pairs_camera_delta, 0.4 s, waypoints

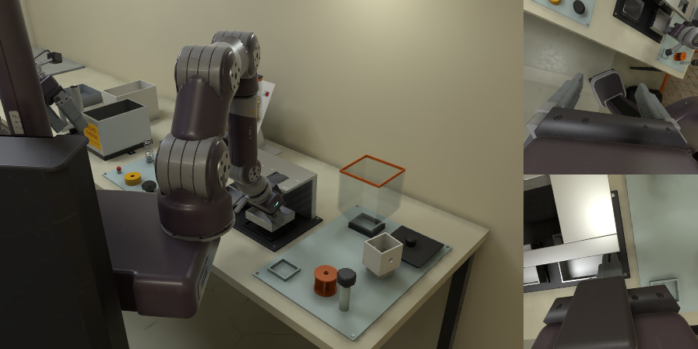R 41 118 1293, 37 59 72, 71 33 -63, 2. L -452 -116 1158, 43 72 54, 76 4 -65, 94. Base. Camera 792, -2 -87 -49

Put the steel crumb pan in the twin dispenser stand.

R: position x=+0 y=+2 z=+1 rotation rx=+0.4 ry=+0.0 rz=+0.0 grip=-2 | L: position x=+0 y=+0 z=+0 rotation rx=+0.1 ry=+0.0 rz=+0.0 | base forward=+0 left=+0 turn_left=+0.0
